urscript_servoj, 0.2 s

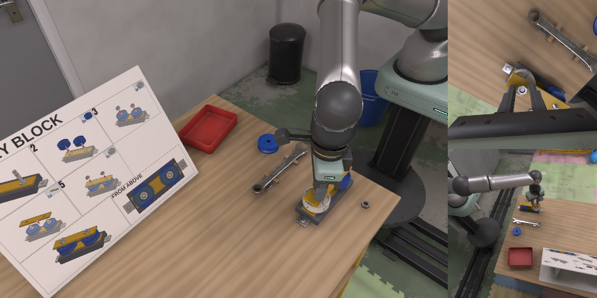R joints 28 62 64 73 -54 77 -95, 672 37 78, 0 0 -100, -79 -61 0, 26. Torso joints 467. Camera 1095 220 662, -46 -52 -72, -70 71 -6
servoj([0.4970, 1.0803, 1.1196, 1.2670, -0.9504, 1.3408, -1.6514])
rq_move(194)
set_torso([0.467])

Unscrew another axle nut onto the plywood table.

servoj([0.4718, 1.0376, 1.0399, 1.2687, -0.8782, 1.3009, -1.1927])
